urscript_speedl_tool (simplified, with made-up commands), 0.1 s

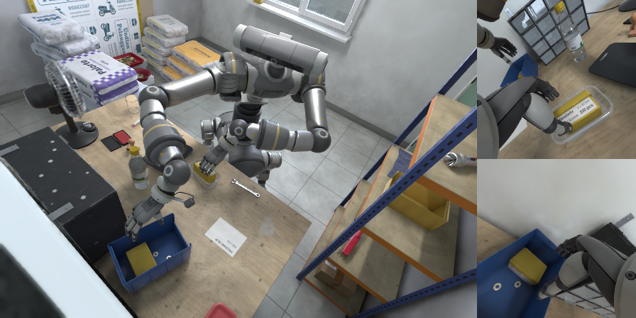R -159 699 325, -6 99 -13, -74 -13 -66, 74, tips 12 -4 105, 18 82 105, 3 82 105, -11 83 103, -23 83 88. L -4 751 642, -12 99 8, 70 3 71, 54, tips 13 -6 105, 18 -72 106, 3 -73 105, -10 -73 102, -23 -74 92. Camera 852, 12 73 67, 99 -16 0

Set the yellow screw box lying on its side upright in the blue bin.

right: speedl(in_tool([0.000, 0.000, 0.000, 0.00, 0.00, 0.00]), a=5)
right: rq_move(20)
right: set_thumb([0.000, 0.000, 0.000])
right: set_index([0.000, 0.000, 0.000])
right: set_middle([0.000, 0.000, 0.000])
right: set_ring([0.000, 0.000, 0.000])
right: set_little([0.000, 0.000, 0.000])
left: speedl(in_tool([-0.017, 0.003, 0.090, 0.00, 0.00, 0.00]), a=5)
left: rq_move(84)
left: set_thumb([0.000, 0.000, 0.000])
left: set_index([0.000, 0.000, 0.000])
left: set_middle([0.000, 0.000, 0.000])
left: set_ring([0.000, 0.000, 0.000])
left: set_little([0.000, 0.000, 0.000])
